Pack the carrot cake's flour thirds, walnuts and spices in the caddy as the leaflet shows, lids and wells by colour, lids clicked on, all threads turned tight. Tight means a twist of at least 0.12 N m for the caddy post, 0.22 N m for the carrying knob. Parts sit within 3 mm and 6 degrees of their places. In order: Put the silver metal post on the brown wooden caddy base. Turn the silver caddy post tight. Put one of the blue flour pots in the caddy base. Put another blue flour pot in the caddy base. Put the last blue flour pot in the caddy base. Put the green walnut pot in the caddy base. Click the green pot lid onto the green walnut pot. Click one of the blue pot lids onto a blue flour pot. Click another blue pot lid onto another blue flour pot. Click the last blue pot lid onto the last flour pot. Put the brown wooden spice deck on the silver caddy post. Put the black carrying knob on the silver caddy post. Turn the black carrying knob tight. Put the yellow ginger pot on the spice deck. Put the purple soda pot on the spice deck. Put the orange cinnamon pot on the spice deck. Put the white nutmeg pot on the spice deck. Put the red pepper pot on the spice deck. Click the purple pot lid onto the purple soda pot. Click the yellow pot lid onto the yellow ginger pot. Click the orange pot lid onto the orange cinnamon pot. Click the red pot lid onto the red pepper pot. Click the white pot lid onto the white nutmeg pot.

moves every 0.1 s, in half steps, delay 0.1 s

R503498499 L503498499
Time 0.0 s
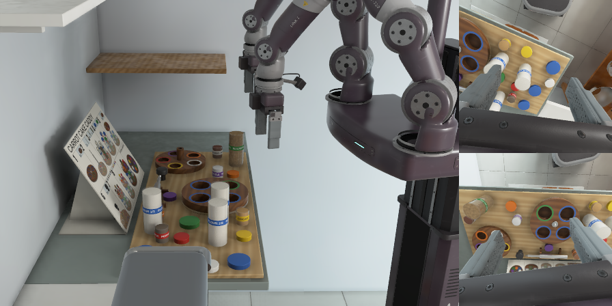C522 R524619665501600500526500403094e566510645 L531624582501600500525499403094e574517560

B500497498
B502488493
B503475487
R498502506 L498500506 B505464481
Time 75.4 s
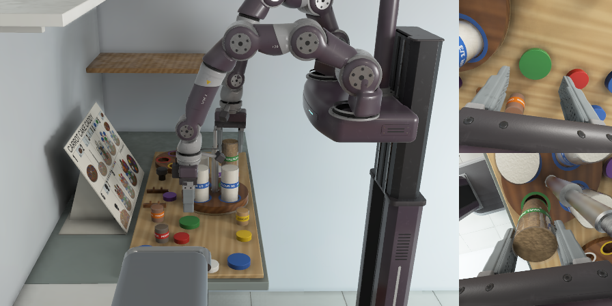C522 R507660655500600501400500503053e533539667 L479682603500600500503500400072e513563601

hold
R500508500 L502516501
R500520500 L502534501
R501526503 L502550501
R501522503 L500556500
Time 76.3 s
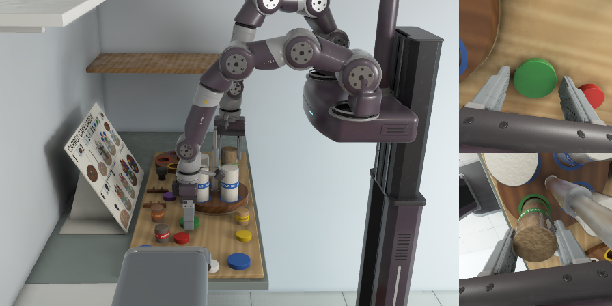C522 R506667655500600501400500503053e530544666 L479696603500600500503500400072e511577601

R502524501
R502524501
R502514501
hold
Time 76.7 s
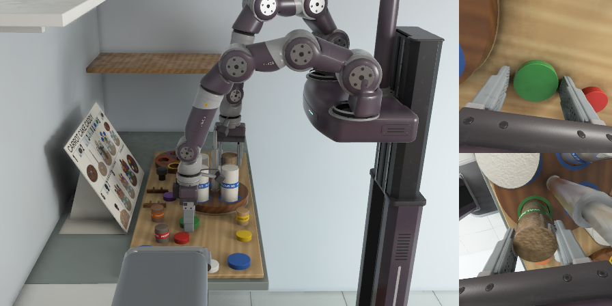C522 R507672655500600501400500503053e528549665 L479697603500600500503500400072e511578601

hold
hold
hold
hold
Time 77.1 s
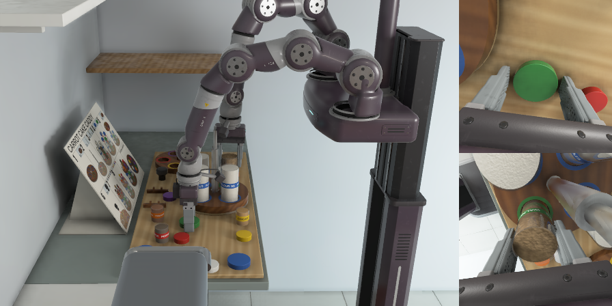C522 R507673655500600501400500503053e527549665 L479697603500600500503500400072e511578601

hold
hold
hold
R502502501500500500512 L501498503500500500460
L501498503500500500460
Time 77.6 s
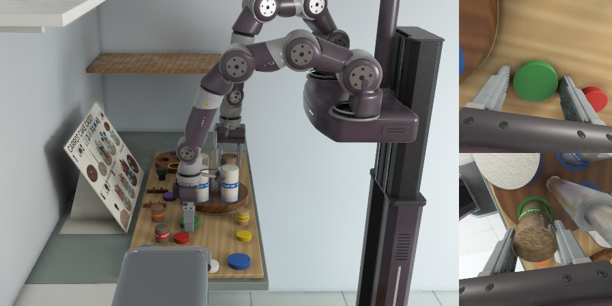C522 R507673655500600500400500503053e527549665 L479697603500600500503500400067e511578601

L502498501500500500460
L503498499500500500490
R503488499 L503488499500500500490
R503472499 L502474501500500500490
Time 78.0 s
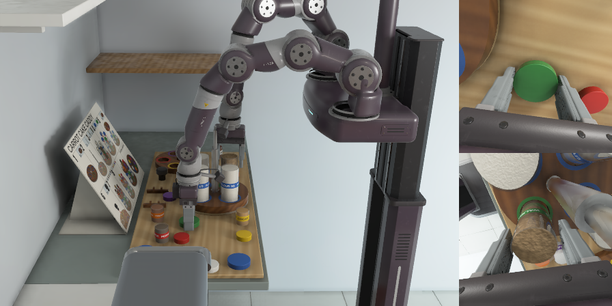C522 R506673655500600501400500503065e527550665 L479697604500600500503500400058e511578601

R501446503 L502450501
R497418508 L504420501
R484420528500496500500 L504400501
R462446556500492500500 L503392502
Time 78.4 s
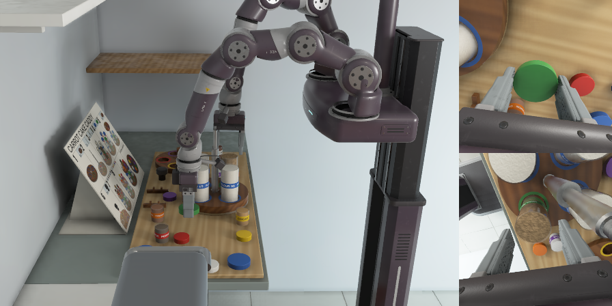C522 R506662655500600500400500503065e531541667 L478687603500600500503500400058e512568601

R445482579501490498500 L513400513
R436514587501490498500 L535418533
R435532589500490500500 L556440552
R437536590502490501500e476524532 L572460565e531442543
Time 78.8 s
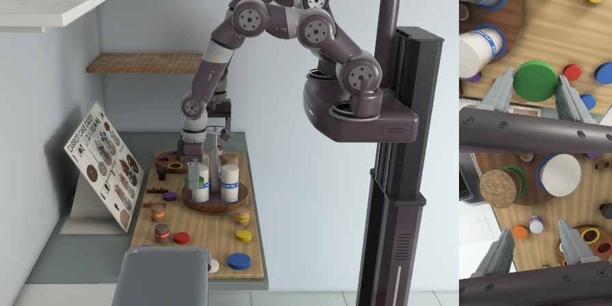C522 R493658672501600500400501495065e528539678 L483665608499600500503500400058e519549603

R438536589503490502500 L582470572
R438536589502488501500 L583474573
R438538589501488503500 L578476577
R436536587501490503500 L570476583
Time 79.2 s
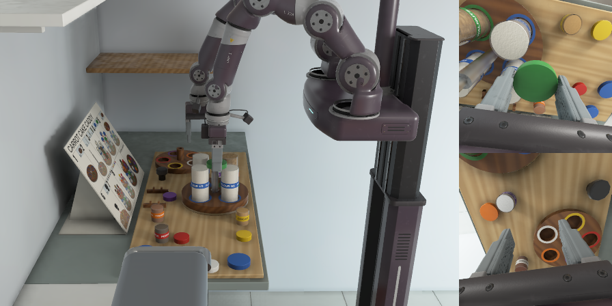C522 R480666690501600500401501487065e519549690 L500658623499600499503499400058e527538614

R438536586502490501500 L555476590
R439534584502490501500 L533474597
R449528572502490504500 L512484597
R465520551 L494502592
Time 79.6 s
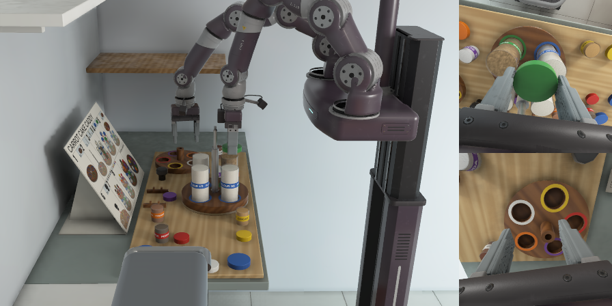C522 R466674708501600499402501480065e512563701 L509653643500600499503499400058e535533626

R481512528502496501500 L488518569503500499500
R493504510502498501500 L492528533
L499524509
L503512499
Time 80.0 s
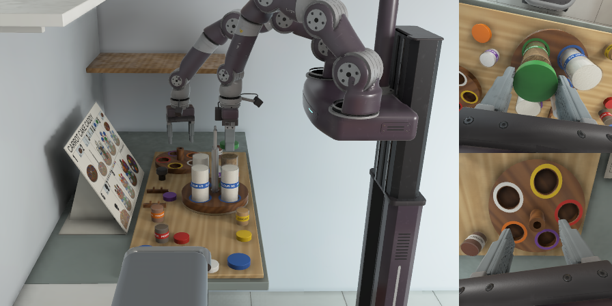C522 R462676714501600500403501477065e510569705 L507657655500600499503499400058e535539634

hold
hold
hold
R501498498 L501508498
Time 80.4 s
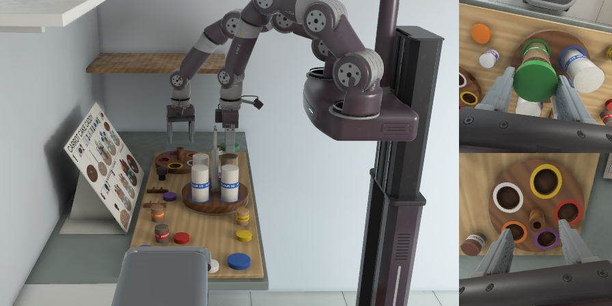C522 R462676714500600500403500477065e510569705 L507658655500600500502500400058e535540635

L502516497
L504520498
L504518498
L504520498
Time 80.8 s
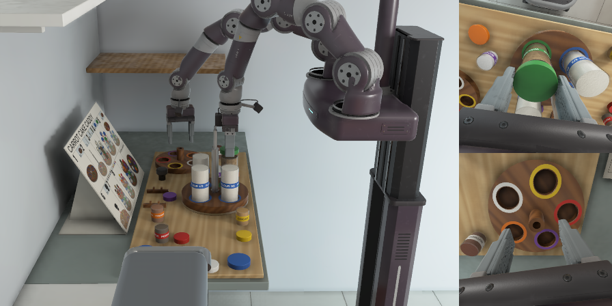C522 R462676714500600500403500477065e510569705 L507662655500600500503500400058e533542636

L504520498
hold
hold
L501502498
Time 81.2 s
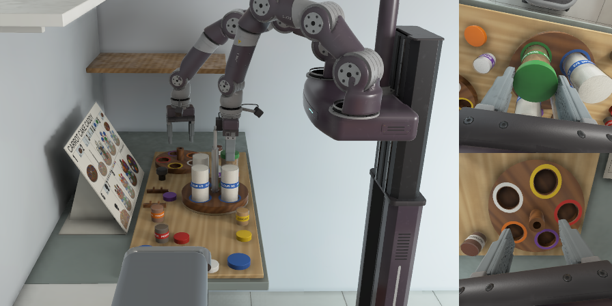C522 R462676714500600500403500477065e510569705 L507665655500600500502500400059e532545637

hold
hold
L503508499
L503518499
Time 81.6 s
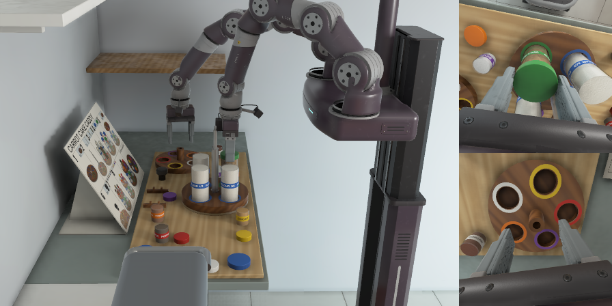C522 R462676714500600500403500477065e510569705 L507666655500600500503500400058e532545637

L501518498
L502520497
hold
L503516499
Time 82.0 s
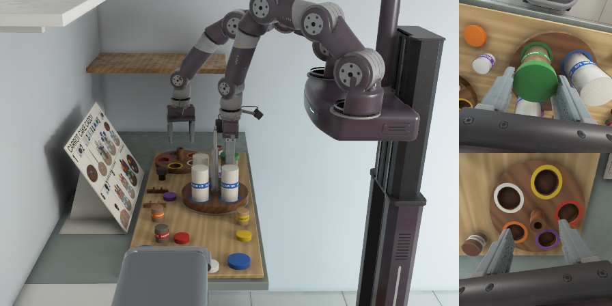C522 R463676713500600500403500477065e510569705 L507667655500600500503500400059e532547637

L503500499
L503486499
L503484499
hold
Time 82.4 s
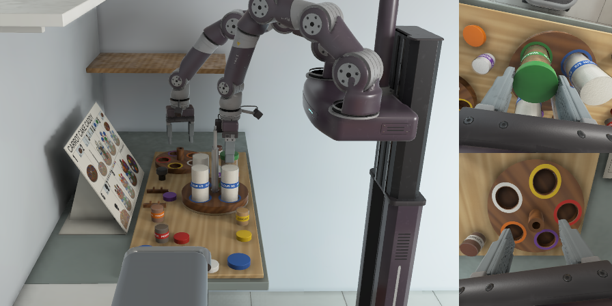C522 R462677714500600500403500477065e510569705 L507666655500600500503500400058e532546637

hold
hold
hold
L504504498
L502512497
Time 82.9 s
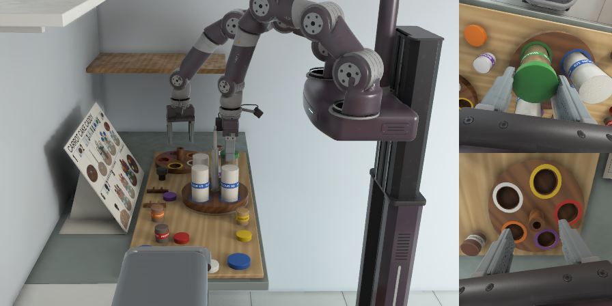C522 R462676714500600500403500477065e510569705 L507665655500600500502500400058e532545637

hold
L504500498
hold
hold
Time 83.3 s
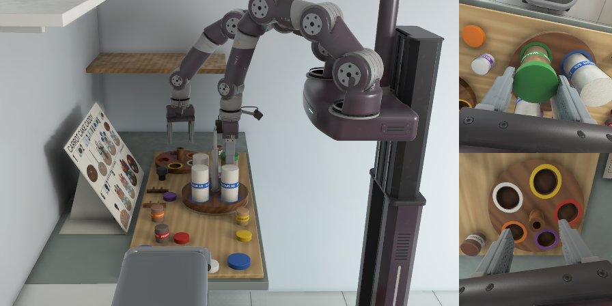C522 R462676714500600500403500477065e510569705 L507667655500600500503500400058e532546637

hold
hold
L502500497
L503500495
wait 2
